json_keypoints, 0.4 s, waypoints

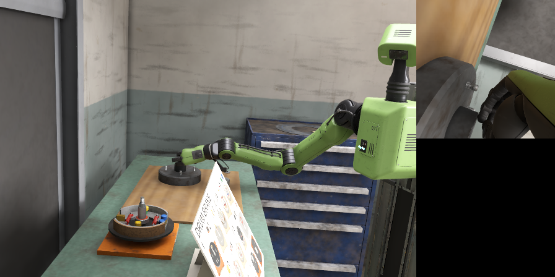R 612 -536 911, 35 -86 -36, 92 38 -1, 0, tips 10 43 117, 21 50 120, 5 53 119, -10 43 56. Base. Camera 972 1011 1380, -29 -93 -22, -96 28 6
{"arm": {"points": [569.9, -432.4, 954.2, 603.1, -539.7, 910.7, 621.6, -532.0, 910.4], "thumb": [10.3, 43.1, 117.4], "index": [21.4, 50.0, 119.8], "middle": [5.4, 52.6, 119.2], "ring": [-10.1, 43.1, 55.6]}, "base": [0.0, 0.0, 0.000]}

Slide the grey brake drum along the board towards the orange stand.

{"arm": {"points": [569.4, -435.2, 951.1, 603.8, -542.1, 907.7, 622.3, -534.3, 907.7], "thumb": [18.0, 60.8, 110.3], "index": [19.6, 36.0, 117.3], "middle": [4.5, 36.8, 115.4], "ring": [-10.1, 43.2, 55.6]}, "base": [-0.3, 0.0, 0.000]}
